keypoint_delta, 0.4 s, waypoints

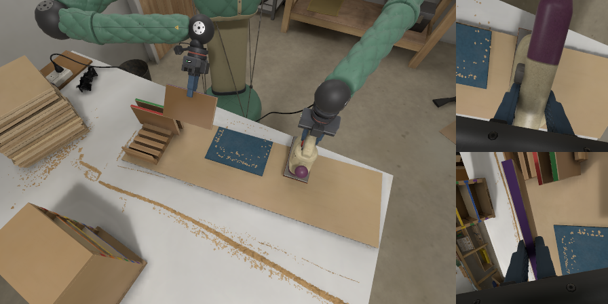R -150 617 593, -23 76 -61, 27 66 71, 11. L 261 679 432, 0 100 0, 94 0 -35, 34. Base. Camera 1669, -3 87 49, 100 3 0

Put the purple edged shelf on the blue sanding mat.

R633602525486433461476428434 L502496501490500503509500496 B500500500
